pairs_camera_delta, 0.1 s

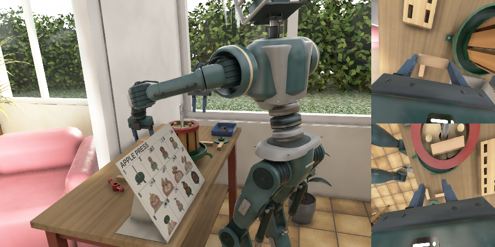R 68 -68 1526, -2 99 11, -93 -6 35, 42. L -199 77 1465, 12 87 48, 94 5 -33, 75. Base. Camera 648, -6 -95 -30

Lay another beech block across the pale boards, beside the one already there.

R: position x=+39 y=+14 z=+36 rotation rx=-0.2 ry=+0.0 rz=-0.4 grip=-2 | L: position x=+15 y=-50 z=-15 rotation rx=-0.2 ry=+0.1 rz=-0.2 grip=-10 | base forward=+0 left=+0 turn_left=+0.0
